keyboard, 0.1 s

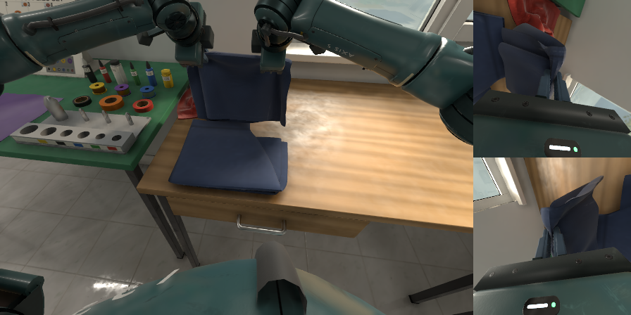R 85 198 528, 10 66 75, -8 75 -65, 8. L -84 193 552, 11 64 76, 9 -77 64, 9. Base. Head 9 46. Camera 1192, 0 72 70, 100 0 0

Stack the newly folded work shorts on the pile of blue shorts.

R> a1 f7 s10 x2 L> a1 f8 s10 x5
